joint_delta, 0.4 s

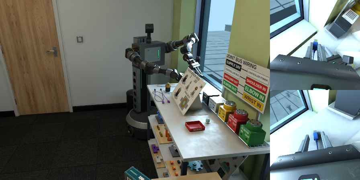R joints 77 1 -94 58 -21 -21 -87, 760 102 830, 68 50 -53, 60 -80 0, 40. L joints 115 13 -120 91 -65 -23 0, 709 164 972, 72 16 -68, 21 -98 0, 16. Torso joints 627. Base. Camera 2076 -1309 1601, -81 45 -38, 49 87 -2

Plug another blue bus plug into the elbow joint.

R490469493434516531485500 L500500500500500500500491
